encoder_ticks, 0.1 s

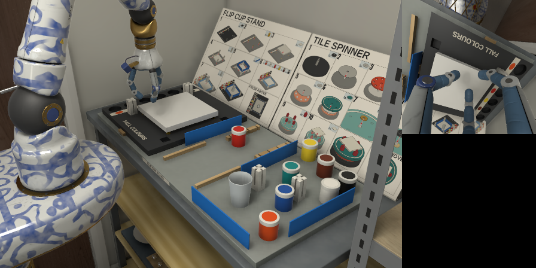R joints -19 19 11 113 -4 47 -52, 417 202 136, 0 2 -100, 10 100 2, 40, tips 0 -28 146, 24 14 146, -24 14 146. Torso joints 572. Base. Camera -85 -847 644, 47 73 -49, 83 -56 -3
1828,2269,2176,3337,2006,2586,1456,40,0,-28,146,24,14,146,-24,14,146,572,0,0,2048

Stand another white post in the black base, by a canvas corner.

1893,2244,2156,3369,2015,2583,1396,40,0,-28,146,25,14,146,-25,14,146,572,0,0,2048
